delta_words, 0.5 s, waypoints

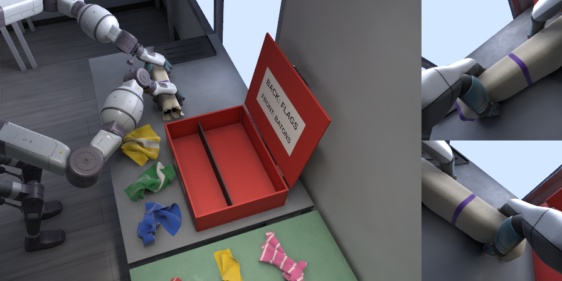R -198 1231 1196, 3 100 1, 92 -3 39, 54, tips 22 21 153, 30 97 154, 6 95 154. L -261 1232 1389, 2 100 1, -97 3 -25, 56, tips 22 -20 153, 30 -97 154, 6 -96 155. Base. Camera 1254, 0 78 63, 100 0 0

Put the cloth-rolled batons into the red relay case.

R up 16 tipaway 0 close 15t501516498i500488498m500496499 L up 17 tipaway 0 close 14t501484498i499511499m500506499 B500500500
